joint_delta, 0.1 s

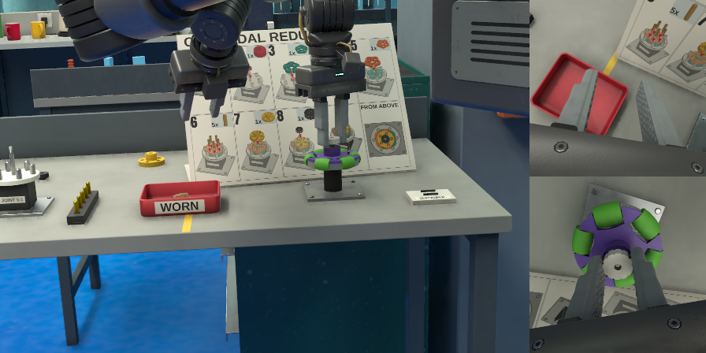R joints 92 5 -107 65 -75 9 155, 605 -93 947, 0 0 -100, 7 100 0, 25. L joints 75 22 -73 86 -65 -42 -58, 697 103 1008, 64 -16 -75, -25 -97 0, 38. Torso joints 792. Base. Camera -414 754 1236, 79 -55 -26, -58 -81 -4

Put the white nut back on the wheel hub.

R500500500499500500499510 L500500500500500500500500 B500500500
